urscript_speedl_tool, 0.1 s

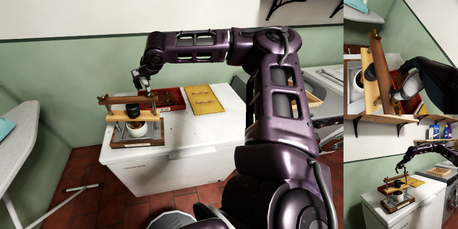R -114 302 421, 0 100 0, -70 0 72, 48, tips 14 6 104, 20 67 105, 5 68 105, -9 34 55, -18 34 49. Base. Head -30 46. Camera 571, 0 73 69, 100 0 0

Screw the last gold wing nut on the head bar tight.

speedl(in_tool([-0.062, 0.002, 0.001, 0.00, 0.00, 0.00]), a=5)
rq_move(124)
set_thumb([0.001, 0.010, 0.001])
set_index([0.000, 0.000, 0.000])
set_middle([0.000, 0.000, 0.000])
set_ring([0.000, 0.000, 0.000])
set_little([0.000, 0.000, 0.000])
set_base([0.000, 0.000, 0.00])
set_head([0.00, 0.00])
